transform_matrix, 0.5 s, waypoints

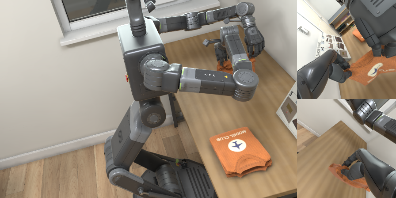R 362 72 246, 0 0 -100, 1 100 0, 4, tips 17 32 125, 22 51 126, 9 52 127, -12 46 121, -28 49 109. L 513 58 246, 0 0 -100, 1 100 0, 5, tips 16 -29 124, 22 -49 125, 4 -48 126, -13 -47 121, -27 -49 109. Base. Camera -77 -1348 1174, 3 81 -59, 97 -17 -19
right matrix: -1.000 0.007 -0.001 0.362 0.007 1.000 -0.004 0.072 0.001 -0.004 -1.000 0.246; gripper: 0.004; thumb: 0.017 0.032 0.125; index: 0.022 0.051 0.126; middle: 0.009 0.052 0.127; ring: -0.012 0.046 0.121; little: -0.028 0.049 0.109
left matrix: -1.000 0.007 -0.001 0.513 0.007 1.000 0.002 0.058 0.001 0.002 -1.000 0.246; gripper: 0.005; thumb: 0.016 -0.029 0.124; index: 0.022 -0.049 0.125; middle: 0.004 -0.048 0.126; ring: -0.013 -0.047 0.121; little: -0.027 -0.049 0.109
base: 0.000 0.000 0.000

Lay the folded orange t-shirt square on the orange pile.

right matrix: -1.000 0.008 -0.001 0.362 0.008 1.000 -0.004 0.072 0.001 -0.004 -1.000 0.246; gripper: 0.000; thumb: 0.020 0.072 0.106; index: 0.019 0.029 0.115; middle: 0.005 0.038 0.119; ring: -0.011 0.043 0.120; little: -0.027 0.050 0.109
left matrix: -1.000 0.007 -0.001 0.513 0.007 1.000 0.003 0.058 0.001 0.003 -1.000 0.246; gripper: 0.000; thumb: 0.020 -0.066 0.107; index: 0.019 -0.028 0.115; middle: 0.005 -0.037 0.120; ring: -0.013 -0.046 0.121
